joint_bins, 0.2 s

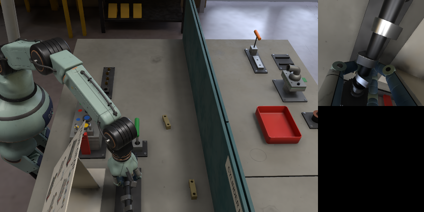R joints 47 53 54 7 69 138, 439 -481 71, -1 3 -100, -99 12 1, 5, tips 0 -19 145, 0 -5 143, 1 8 144. Torso joints 285. Base. Camera 499 -1082 977, 6 73 -68, 100 -6 3

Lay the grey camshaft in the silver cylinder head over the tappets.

128 123 127 128 133 128 22 128 128 128 128 128 128 128 128 128 128 128 128 128
